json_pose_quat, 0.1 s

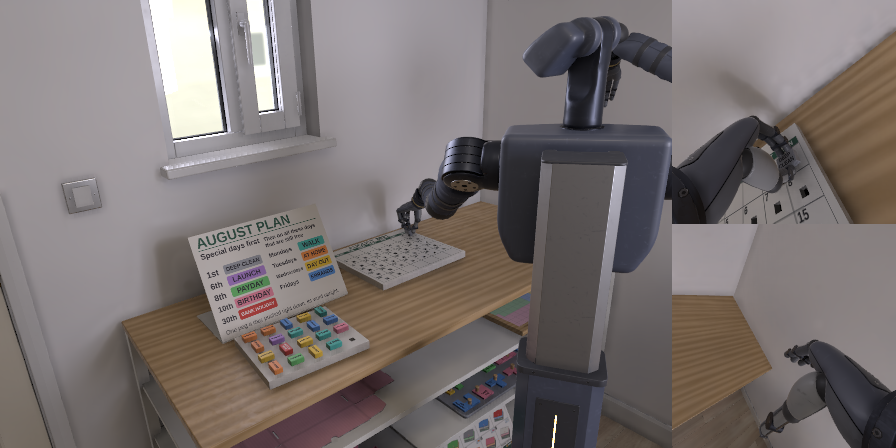R 613 -56 517, 0 0 -100, 100 0 0, 96, tips 15 -12 123, 21 106 124, 4 106 125, -13 107 122, -28 104 102. L 691 529 54, 4 6 -100, -55 -83 -7, 17, tips 15 -31 124, 22 -63 125, 6 -63 125, -10 -43 56, -22 -42 51. Base. Camera -1073 45 745, 86 39 -34, 39 -92 -6
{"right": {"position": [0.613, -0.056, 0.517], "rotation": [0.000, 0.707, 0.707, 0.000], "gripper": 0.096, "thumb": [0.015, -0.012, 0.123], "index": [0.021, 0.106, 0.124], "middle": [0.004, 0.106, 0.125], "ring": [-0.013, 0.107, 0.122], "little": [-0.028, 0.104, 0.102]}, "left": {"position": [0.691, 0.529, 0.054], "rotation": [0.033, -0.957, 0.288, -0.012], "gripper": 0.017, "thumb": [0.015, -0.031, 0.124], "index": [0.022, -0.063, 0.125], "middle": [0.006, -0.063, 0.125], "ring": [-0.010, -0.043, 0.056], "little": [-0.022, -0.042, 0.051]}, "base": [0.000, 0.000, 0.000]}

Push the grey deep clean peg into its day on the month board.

{"right": {"position": [0.614, -0.055, 0.517]}, "left": {"position": [0.690, 0.529, 0.050], "rotation": [0.032, -0.957, 0.287, -0.010], "gripper": 0.002, "thumb": [0.015, -0.047, 0.119], "index": [0.022, -0.055, 0.123], "middle": [0.005, -0.054, 0.122], "little": [-0.021, -0.041, 0.052]}}
